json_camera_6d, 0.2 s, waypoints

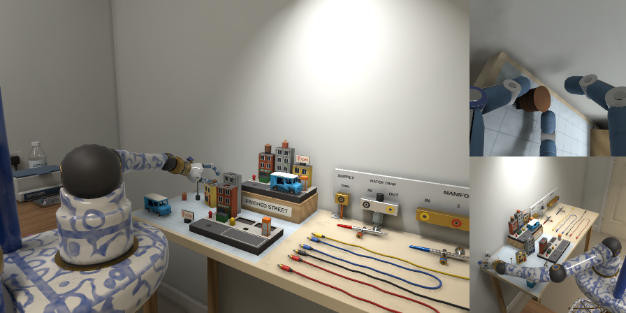R -93 107 1349, 75 34 57, 66 -32 -68, 43, tips 0 -30 147, 25 14 146, -25 15 146. Base. Camera 1206, 1 -98 -19
{"arm": {"position": [-0.093, 0.107, 1.349], "rotation": [0.046, -0.884, 0.464, 0.664, -0.320, -0.675], "gripper": 0.043, "thumb": [0.000, -0.030, 0.147], "index": [0.025, 0.014, 0.146], "middle": [-0.025, 0.015, 0.146]}, "base": [0.000, 0.000, 0.000]}

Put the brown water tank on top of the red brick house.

{"arm": {"position": [-0.093, 0.107, 1.349], "rotation": [0.043, -0.885, 0.463, 0.666, -0.320, -0.674], "gripper": 0.034, "thumb": [0.000, -0.025, 0.147], "index": [0.021, 0.012, 0.146], "middle": [-0.021, 0.012, 0.146]}, "base": [0.000, 0.000, 0.000]}
